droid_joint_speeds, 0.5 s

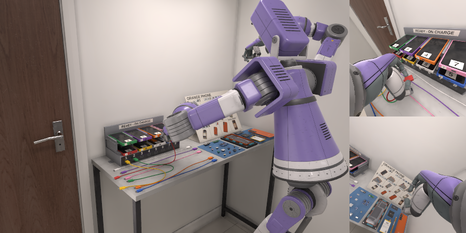R joints 17 126 27 114 112 -67 39, 400 -274 1331, 0 0 -100, 100 0 0, 11, tips 17 28 106, 17 66 108, 6 43 74, -10 40 66. L joints 61 56 -66 120 23 -90 123, 476 243 956, 28 -20 -94, -54 -84 2, 4, tips 18 -33 107, 18 -59 109, 7 -45 63, -10 -42 56. Torso joints 505. Base. Camera -479 1000 1428, 74 -61 -27, -63 -77 1

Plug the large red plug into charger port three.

[0.00, 0.00, 0.00, 0.00, 0.00, 0.00, 0.00, 0.88, 0.000, 0.000, 0.000, 0.000, 0.000, 0.000, 0.000, 0.000, 0.000, 0.000, 0.000, 0.000, -0.07, -0.02, 0.16, -0.39, 0.02, -0.12, 0.27, 1.00, 0.000, 0.000, 0.000, 0.000, 0.000, 0.000, 0.000, 0.000, 0.000, 0.000, 0.000, 0.000, 0.000, 0.000, 0.000, 0.000]
